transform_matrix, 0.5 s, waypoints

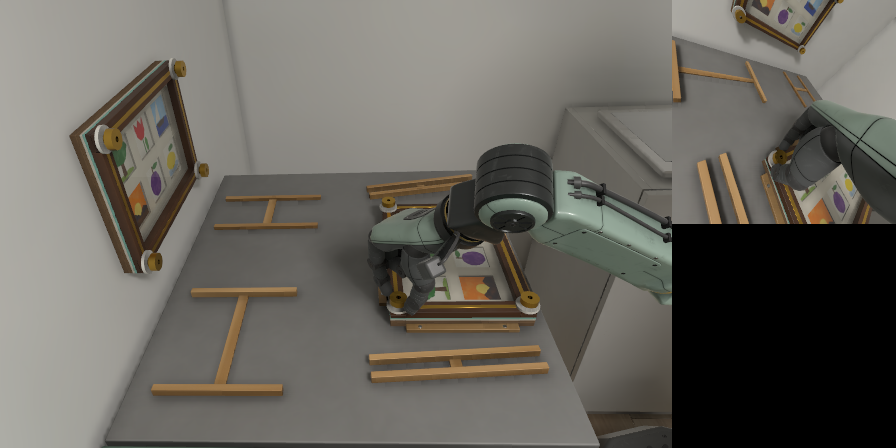R 506 393 834, 3 -1 -100, 100 -6 3, 15, tips 19 32 149, 21 78 150, 8 54 83, -14 50 74. Base. Camera 186 765 1306, 63 -52 -58, -66 -75 -4
matrix: 0.058 0.998 0.030 0.506 0.998 -0.058 -0.007 0.393 -0.006 0.031 -1.000 0.834; gripper: 0.015; thumb: 0.019 0.032 0.149; index: 0.021 0.078 0.150; middle: 0.008 0.054 0.083; ring: -0.014 0.050 0.074
base: 0.000 0.000 0.000

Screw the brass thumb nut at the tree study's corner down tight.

matrix: 0.059 0.998 0.030 0.506 0.998 -0.058 -0.007 0.392 -0.006 0.031 -1.000 0.834; gripper: 0.000; thumb: 0.005 0.044 0.148; index: 0.036 0.066 0.148; middle: 0.008 0.054 0.082
